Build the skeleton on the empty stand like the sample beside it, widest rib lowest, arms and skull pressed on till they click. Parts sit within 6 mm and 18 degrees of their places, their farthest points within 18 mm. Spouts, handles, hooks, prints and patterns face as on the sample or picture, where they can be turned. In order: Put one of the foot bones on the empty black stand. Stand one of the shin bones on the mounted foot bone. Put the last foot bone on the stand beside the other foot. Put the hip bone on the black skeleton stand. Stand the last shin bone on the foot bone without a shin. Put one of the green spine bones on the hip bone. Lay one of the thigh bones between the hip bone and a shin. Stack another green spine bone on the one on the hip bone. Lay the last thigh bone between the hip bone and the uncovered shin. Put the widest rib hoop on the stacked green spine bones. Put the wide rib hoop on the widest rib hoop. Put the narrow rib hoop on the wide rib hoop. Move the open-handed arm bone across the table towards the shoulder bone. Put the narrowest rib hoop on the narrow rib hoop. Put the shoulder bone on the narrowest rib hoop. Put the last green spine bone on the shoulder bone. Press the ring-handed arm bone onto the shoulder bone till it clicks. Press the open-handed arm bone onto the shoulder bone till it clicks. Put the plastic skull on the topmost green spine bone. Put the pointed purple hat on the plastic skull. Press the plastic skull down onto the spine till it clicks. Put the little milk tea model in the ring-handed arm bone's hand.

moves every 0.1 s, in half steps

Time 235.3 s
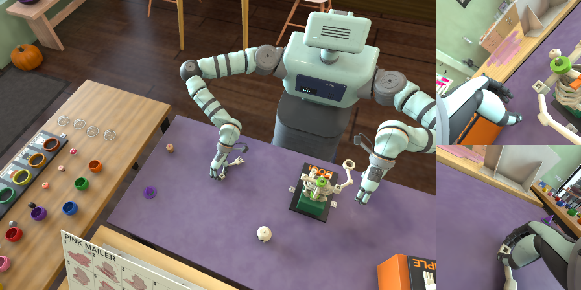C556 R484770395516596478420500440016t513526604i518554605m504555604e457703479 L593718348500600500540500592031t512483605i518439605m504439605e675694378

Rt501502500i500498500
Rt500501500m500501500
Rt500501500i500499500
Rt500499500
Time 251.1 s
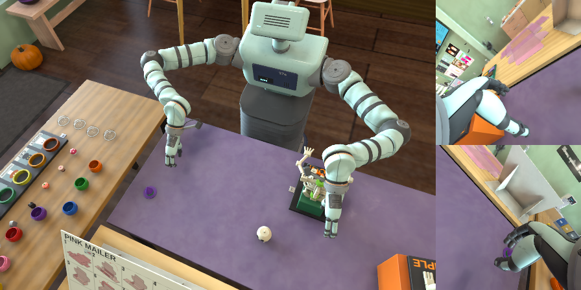C556 R440736396500600501460501408031t513517605i518561605m504561605e416694486 L560723330500600494504506600074t513504604i518417605m504417605e622701395

B500432499
B500433499
B500436500
B500439500
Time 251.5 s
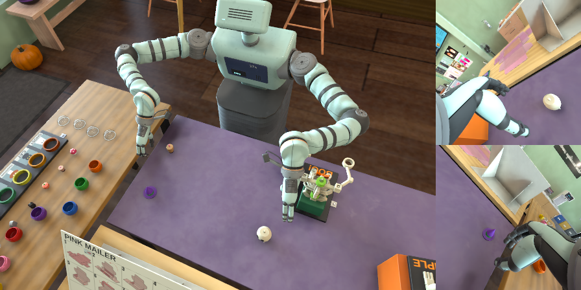C556 R412736408501600500460501408031t513517605i518561605m504561605e388694498 L532722342500600494505506600074t513504604i518417605m504417605e595701406

B500444500
B500450500
B500457500
B499464500
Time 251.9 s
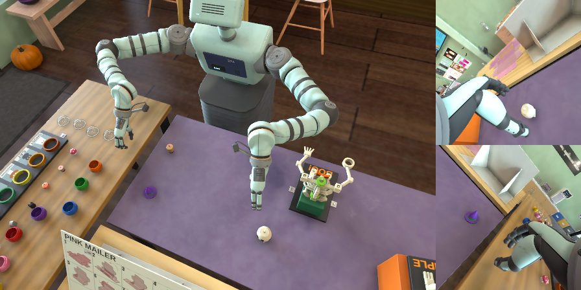C556 R391736418501600500460501408031t513517605i518561605m504561605e368694507 L511722351500600494505506600074t513504604i518417605m504417605e574701415

B499472500
B500481500
B500490500
hold
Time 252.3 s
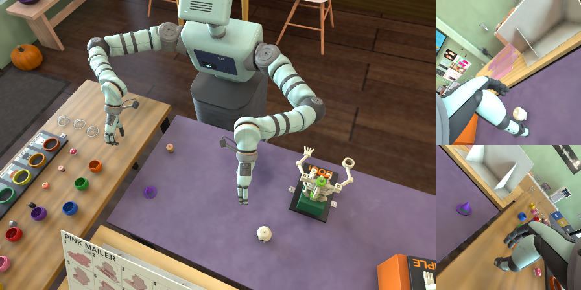C556 R382736422501600500460501408031t513517605i518561605m504561605e359694510 L503722355500600494505506600074t513504604i518417605m504417605e566701419

hold
hold
hold
hold
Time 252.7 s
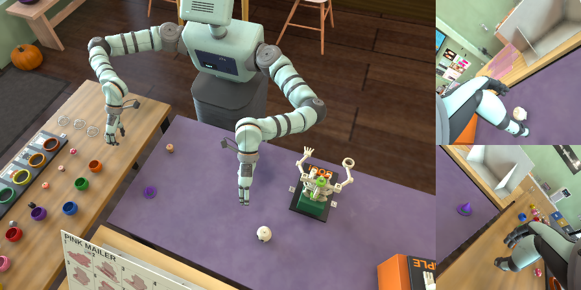C556 R383736421500600500460501408031t513517605i518561605m504561605e359694511 L504723355500600494505506600074t513504604i518417605m504417605e566701419

L506508493500494500500t500496500i500504500m500502500
L515522484500486500500t500494500i500506500m500505500
L521530477502478499500
L524534474502474499500m500501500
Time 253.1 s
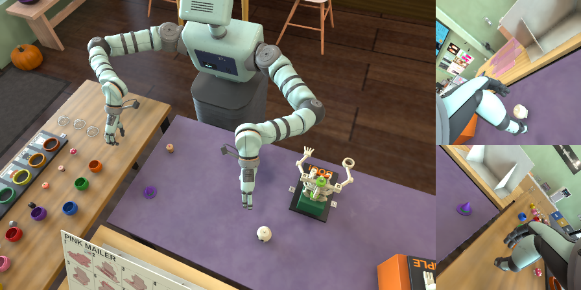C556 R383736421500600500460501408031t513517605i518561605m504561605e359694511 L506727351500600495495505600065t513499604i518422605m504421605e565703419

L522534474500470500500m500502500
L520534475500466500500
L520532475503464501500
L519530476503466501500
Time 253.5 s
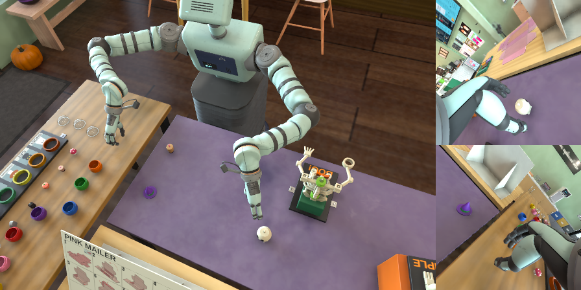C556 R383736421500600500460501408031t513517605i518561605m504561605e359694511 L511736345501600497470503595063t513498604i518423605m504423605e560706417

L519530478500466500500
L521532477500466500500
L520534475503466501500
L520536475503466501500
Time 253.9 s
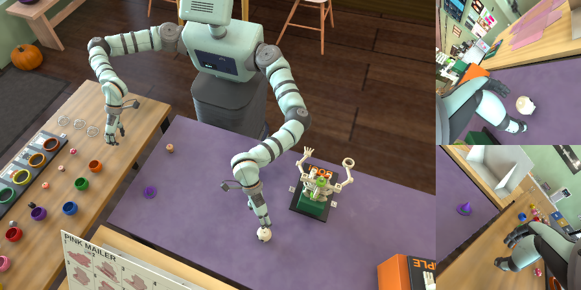C556 R383736421500600500460501408031t513517605i518561605m504561605e359694511 L515743339501600499446501584063t513498604i518423605m504423605e553708415

L521536477500468500500
L521534477500472500500
L518530480500480500500
L514526486498488501500
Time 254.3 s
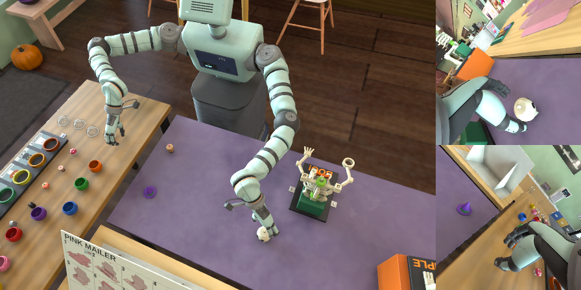C556 R383736421500600500460501408031t513517605i518561605m504561605e359694511 L519751334500600501431500572063t513498604i518423605m504423605e544711414

L509516495
L504506500
hold
hold
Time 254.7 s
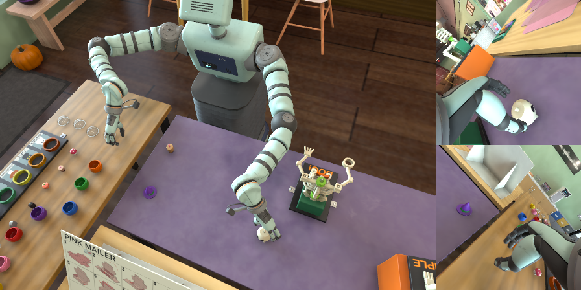C556 R383736421500600500460501408031t513517605i518561605m504561605e359694511 L521755332500600500428500570063t513498604i518423605m504423605e542712414

hold
hold
hold
L502496506
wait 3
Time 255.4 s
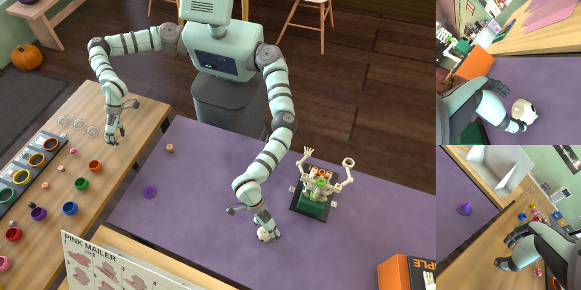C556 R383736421500600500460501408031t513517605i518561605m504561605e359694511 L521755332500600500428500570063t513498604i518423605m504423605e543712414

L500514504
L500528506500498500500
L502530506
L501526504
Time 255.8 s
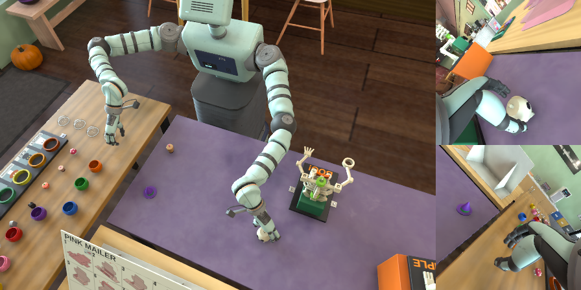C556 R383736421500600500460501408031t513517605i518561605m504561605e359694511 L521760332500600500428500569063t513498604i518423605m504423605e542714414

L501520504
L502514506
L502508506
L501502504
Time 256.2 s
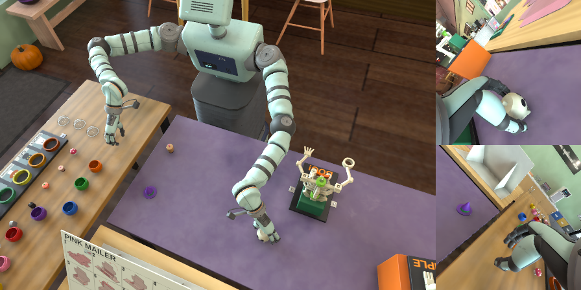C556 R383736421500600500460501408031t513517605i518561605m504561605e359694511 L521764332500600500428500569063t513498604i518423605m504423605e542716415

hold
L500496504
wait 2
Lt501493500i500506500m500506500
Lt501490501i500507501
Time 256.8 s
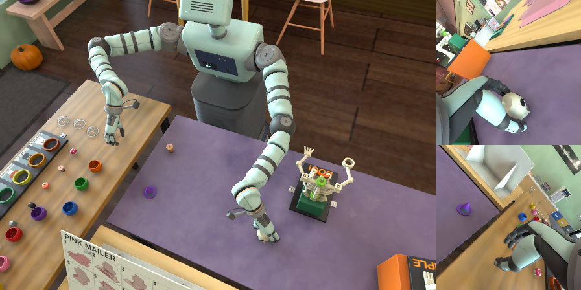C556 R383736421500600500460501408031t513517605i518561605m504561605e359694511 L521765332500600500428500569060t513497604i518425605m504424605e542716415

Lt501490500i500507500m500506500
Li500506500m500506500
Lt500496500i500506500m500505500
Lt500495500i501506500m499506500
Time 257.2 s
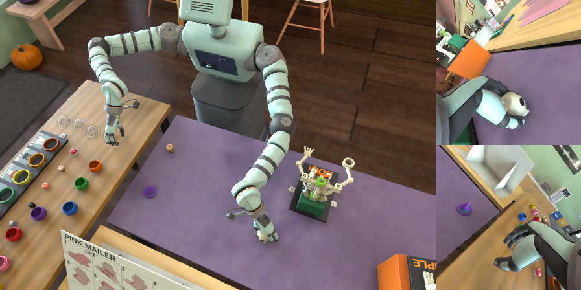C556 R383736421500600500460501408031t513517605i518561605m504561605e359694511 L521765332500600500428500569047t514490605i518431605m504431606e542716415

Li501507500m499506499
Lm499507499
Li500507499
Li499506499m501507498
